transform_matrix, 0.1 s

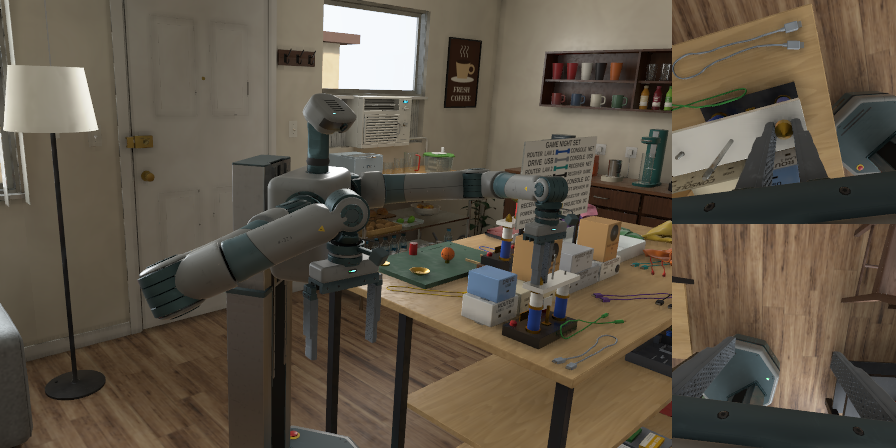R 285 -545 233, 0 0 -100, -63 -78 0, 128. L 682 113 192, -1 0 -100, -65 -76 0, 22. Base. Camera 535 -1494 712, -26 93 -24, 96 28 3
right matrix: 0.777 -0.629 0.001 0.285 -0.629 -0.777 -0.004 -0.545 0.003 0.002 -1.000 0.233; gripper: 0.128
left matrix: 0.763 -0.647 -0.005 0.682 -0.647 -0.763 0.002 0.113 -0.005 0.002 -1.000 0.192; gripper: 0.022
base: 0.000 0.000 0.000

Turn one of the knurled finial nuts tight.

right matrix: 0.777 -0.629 0.001 0.285 -0.629 -0.777 -0.006 -0.545 0.004 0.004 -1.000 0.233
left matrix: 0.684 -0.729 -0.005 0.682 -0.729 -0.684 0.003 0.113 -0.005 0.002 -1.000 0.194; gripper: 0.012
